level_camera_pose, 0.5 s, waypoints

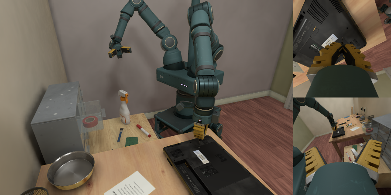R -172 258 1149, 33 7 -94, -94 14 -31, 87. L 191 445 567, 0 100 -1, 53 0 85, 0. Camera 1275, -2 45 89, 100 4 0
R457565537533507406406514469087 L548611392500600499553500585000

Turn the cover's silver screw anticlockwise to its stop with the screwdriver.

L548612392500600500449500586000
